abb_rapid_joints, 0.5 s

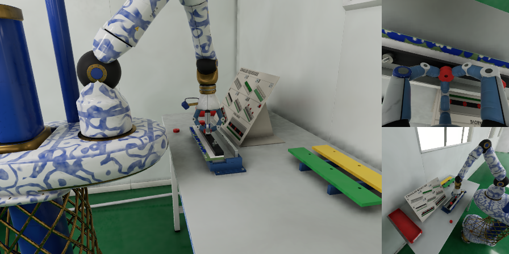R joints -1 36 31 123 -37 30 -14, 394 175 75, 0 0 -100, 27 96 0, 23, tips 0 -20 132, 19 11 132, -15 8 132. Torso joints 576. Base. Camera 176 -765 406, 15 94 -30, 98 -17 -4
MoveAbsJ [-0.9,35.7,31.4,123.5,-37.2,30.3,-13.8], vmax, fine, tool0;
g_MoveTo 23.1;
Set_thumb [0.0,-19.9,131.8];
Set_index [18.8,11.1,132.0];
Set_middle [-15.0,7.8,132.0];
Set_torso [575.8];
Set_base [0.0,0.0,0.0];

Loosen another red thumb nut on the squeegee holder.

MoveAbsJ [10.8,42.1,46.7,123.2,-52.8,37.3,-68.1], vmax, fine, tool0;
g_MoveTo 8.2;
Set_thumb [0.0,-10.1,125.7];
Set_index [4.7,2.1,122.0];
Set_middle [-1.2,1.6,121.9];
Set_torso [576.8];
Set_base [0.1,0.0,0.0];
